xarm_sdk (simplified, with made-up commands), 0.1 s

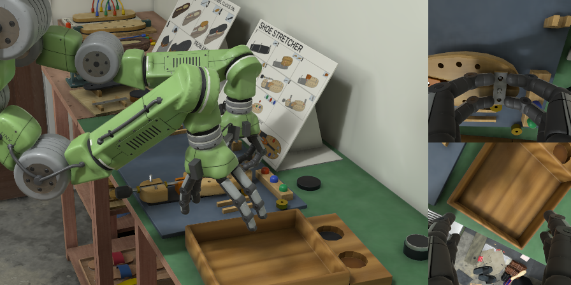R 403 -350 143, 23 -1 -97, 50 -86 12, 126, tips 18 -74 147, 18 74 147, -18 74 147, -18 -74 147. L 585 -52 49, 0 -1 -100, 100 -2 0, 13, tips 18 16 129, 18 -14 129, -18 -15 130, -18 14 130. Base. Camera -99 -1367 816, 39 82 -43, 91 -42 2
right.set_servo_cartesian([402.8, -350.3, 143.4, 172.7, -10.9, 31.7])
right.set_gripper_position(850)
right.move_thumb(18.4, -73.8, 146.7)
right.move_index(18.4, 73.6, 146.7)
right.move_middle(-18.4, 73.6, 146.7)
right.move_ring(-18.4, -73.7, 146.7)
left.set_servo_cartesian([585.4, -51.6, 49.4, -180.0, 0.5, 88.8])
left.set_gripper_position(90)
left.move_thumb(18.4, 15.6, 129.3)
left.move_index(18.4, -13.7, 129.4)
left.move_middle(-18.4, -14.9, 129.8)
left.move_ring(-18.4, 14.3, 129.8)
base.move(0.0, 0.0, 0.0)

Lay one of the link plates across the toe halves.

right.set_servo_cartesian([402.8, -350.3, 143.3, 172.7, -10.9, 31.7])
left.set_servo_cartesian([584.7, -51.3, 44.3, -179.9, 0.6, 88.8])
left.set_gripper_position(0)
left.move_thumb(18.4, 13.7, 128.4)
left.move_index(18.4, -9.7, 127.4)
left.move_middle(-18.4, -10.0, 127.7)
left.move_ring(-18.4, 8.2, 126.8)
base.move(0.0, -0.1, 0.0)
